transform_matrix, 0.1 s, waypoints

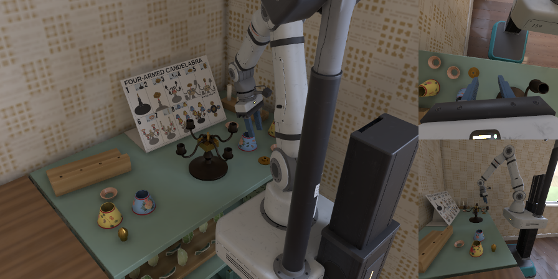R 370 -173 175, -30 -7 -95, -25 97 1, 44. Base. Camera -419 694 928, 64 -53 -56, -64 -77 -1
matrix: -0.919 -0.252 -0.303 0.370 -0.241 0.968 -0.073 -0.173 0.312 0.006 -0.950 0.175; gripper: 0.044
base: 0.000 0.000 0.000

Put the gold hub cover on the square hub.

matrix: -0.964 -0.089 -0.251 0.370 -0.086 0.996 -0.022 -0.190 0.252 0.001 -0.968 0.165; gripper: 0.043
base: 0.001 0.000 0.000
